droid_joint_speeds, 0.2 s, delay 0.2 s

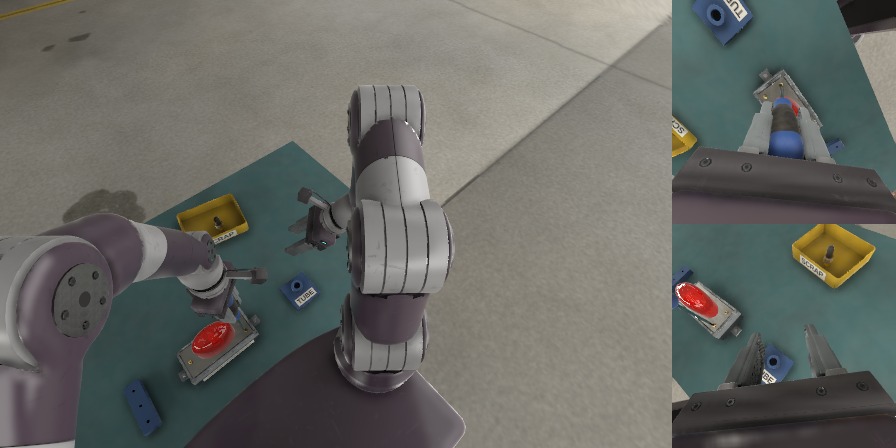R joints 41 12 57 100 84 47 14, 386 -256 178, 51 52 -69, 72 -70 1, 50. L joints -41 19 33 98 3 31 81, 329 -50 192, -4 0 -100, -68 73 2, 30. Torso joints 869. Base. Camera -4 -50 854, 43 -38 -82, -66 -75 0

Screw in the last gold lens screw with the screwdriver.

[0.00, 0.00, 0.00, 0.00, 0.00, 0.00, 0.00, 0.46, 0.03, 0.00, -0.02, 0.05, 0.08, -0.09, 2.08, 0.78, 0.000, 0.000, 0.000, 0.00]
